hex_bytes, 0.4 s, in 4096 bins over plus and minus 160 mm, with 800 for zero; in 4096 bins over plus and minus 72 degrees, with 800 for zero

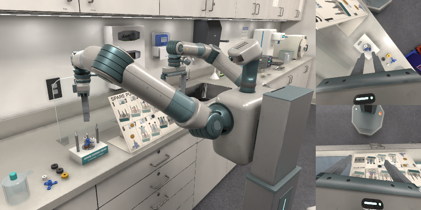R 87 380 1209, 0 100 0, -78 0 -63, 128. L -324 409 977, -1 100 -1, 25 -1 -97, 29. Base. Camera 615, 0 34 94, 100 0 0

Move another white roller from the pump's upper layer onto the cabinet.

7FE80B8028008008000008267E69137FE80B7DFC65800800800
